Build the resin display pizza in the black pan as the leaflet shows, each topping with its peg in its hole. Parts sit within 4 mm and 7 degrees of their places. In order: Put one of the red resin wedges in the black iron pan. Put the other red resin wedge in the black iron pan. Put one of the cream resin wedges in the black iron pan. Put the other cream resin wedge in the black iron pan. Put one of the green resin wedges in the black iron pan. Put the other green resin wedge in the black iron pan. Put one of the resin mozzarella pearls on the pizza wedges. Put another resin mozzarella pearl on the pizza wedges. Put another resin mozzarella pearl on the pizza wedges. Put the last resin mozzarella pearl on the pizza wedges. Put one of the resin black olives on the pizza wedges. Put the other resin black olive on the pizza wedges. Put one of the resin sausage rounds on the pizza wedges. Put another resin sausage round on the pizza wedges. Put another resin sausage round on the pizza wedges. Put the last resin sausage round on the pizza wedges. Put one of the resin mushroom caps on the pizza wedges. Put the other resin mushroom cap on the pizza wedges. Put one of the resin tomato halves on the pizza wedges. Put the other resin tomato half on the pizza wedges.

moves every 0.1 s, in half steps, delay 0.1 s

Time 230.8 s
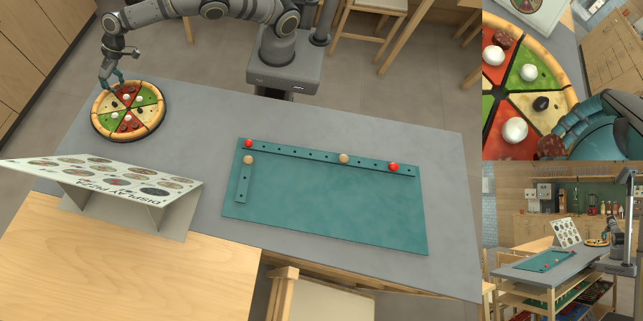C566 R389681403500600500431500428021t513522605i518557605m503554606e482618430

R502524501
R500520500
R501514498
R501508498
hold
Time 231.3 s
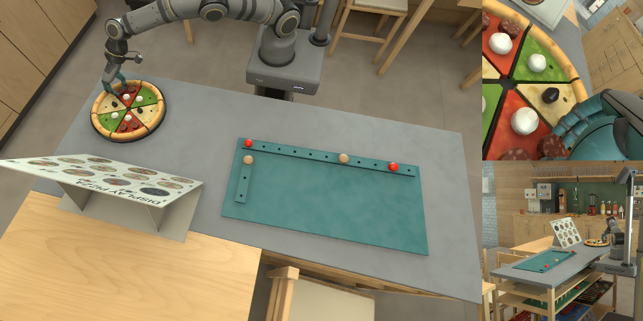C566 R389685404500600500430500428021t513522605i518556605m503554606e481620430

hold
Rt500507499i500496499m500497499
R501498498t500502500i500499500m500499500
Rt500499500i500501500m500501500
R500496500t500499500i500502500m500502500
R500490500t500498500i500502500m500502500
R500480500t500498500i500503500m500503500
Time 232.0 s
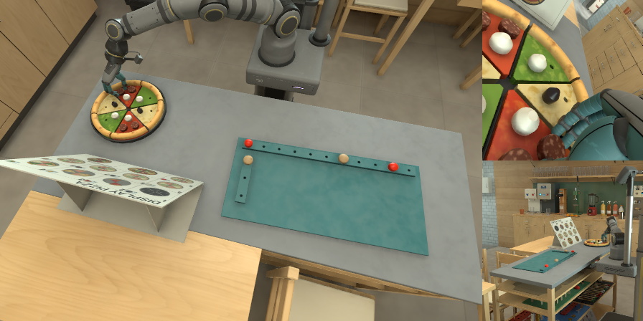C566 R389685404500600500431500428025t512520605i518558605m503556606e481620430

R501464498t500495500i500505500m500507500
R505452497t500490499i500510500m500512499
R523452486m500511499e523466486
R545460473e540448476
R575476455e561432468
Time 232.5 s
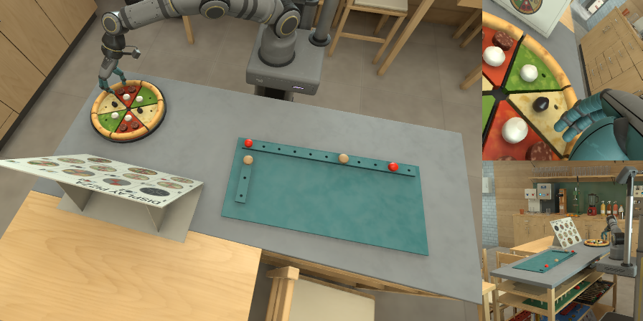C566 R391678403500600500431500428044t512511604i518568605m503568605e484614428

R598488443
R613496435
R620498431
R622498431
R621500429
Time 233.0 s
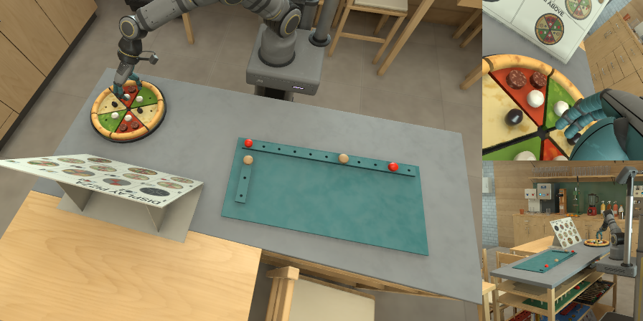C566 R409676392499600500430499428047t512509604i518569605m503569605e498602424

R620500431
R620500431
R620500431
R621500429
R619500428
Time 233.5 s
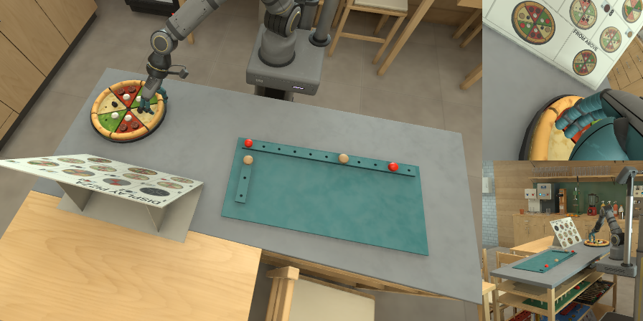C566 R434675377499600500430500428047t512509604i518569605m503569605e514592423

R618500430
R618498430
R618498430
R619500428e573498484
R619500428e577502479
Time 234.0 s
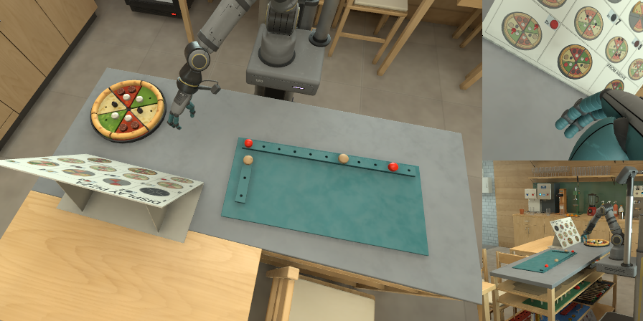C566 R461675360500600500430500428047t512509604i518569605m503569605e531588422

R621500429e581508478
R621498429e583514478
R621498429e587522479
R619498428e588528477
R618500430e587534479
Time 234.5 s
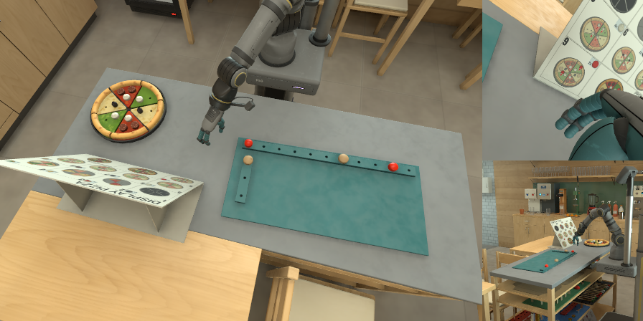C566 R485675345500600500430500428047t512509604i518569605m503569605e548591417

R615504433e581536480
R600510443e568536482
R578514454e550532485
R548512472e530522490
Re514512496
